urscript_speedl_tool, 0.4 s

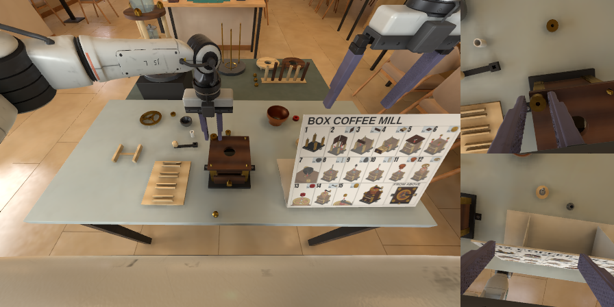R 299 237 319, 0 100 0, 100 0 0, 128. L -58 417 374, 0 100 0, 100 0 0, 33. Base. Head 0 54. Camera 539, 0 81 58, 100 0 0

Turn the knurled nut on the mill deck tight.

speedl(in_tool([0.000, 0.000, 0.000, 0.00, 0.00, 0.00]), a=5) # right
rq_move(0) # right
speedl(in_tool([0.000, 0.000, 0.001, 0.00, -0.01, -2.08]), a=5) # left
rq_move(188) # left
set_base([0.000, 0.000, 0.000])
set_head([0.00, 0.00])
